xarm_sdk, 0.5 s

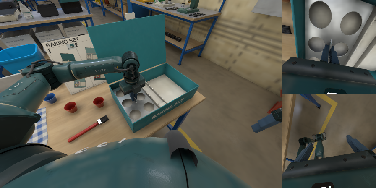R 321 -329 204, 1 0 -100, 0 -100 0, 110. L 426 154 76, -1 -1 -100, 75 -66 0, 6. Base. Head 16 49. Camera 105 22 499, 63 18 -75, 28 -96 0
right.set_servo_cartesian([321.2, -329.4, 204.2, -179.9, -0.6, -0.1])
right.set_gripper_position(850)
left.set_servo_cartesian([426.1, 153.5, 75.8, 179.9, 0.6, 48.8])
left.set_gripper_position(45)
base.move(0.0, 0.0, 0.0)
head.move(16.1, 48.7)

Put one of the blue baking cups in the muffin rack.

right.set_servo_cartesian([321.1, -329.3, 204.2, -179.8, -0.6, -0.1])
left.set_gripper_position(199)
